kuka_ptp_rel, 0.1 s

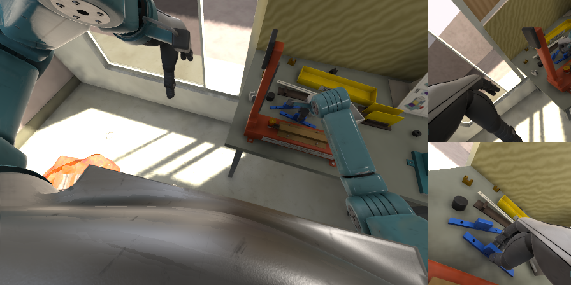R joints 33 20 -28 90 3 -78 46, 565 -234 829, 0 0 -100, 95 -32 0, 8, tips 15 32 124, 24 55 125, 6 55 126. L joints 81 42 -54 142 63 -115 81, 387 158 1107, 0 0 -100, -100 0 0, 96, tips 15 12 123, 21 -106 124, 4 -106 125. Torso joints 327. Base. Camera 121 15 1361, 42 10 -90, 24 -97 0

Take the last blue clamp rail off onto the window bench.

R: PTP_REL {A1 -0.01, A2 0.01, A3 0.00, A4 0.05, A5 0.00, A6 -0.03, A7 0.01}
R: GRIP(8.7)
R: SET_thumb({thumb_x 0.5, thumb_y -3.6, thumb_z 0.5})
R: SET_index({index_x 0.0, index_y 2.2, index_z 0.5})
R: SET_middle({middle_x 0.0, middle_y 2.1, middle_z 0.0})
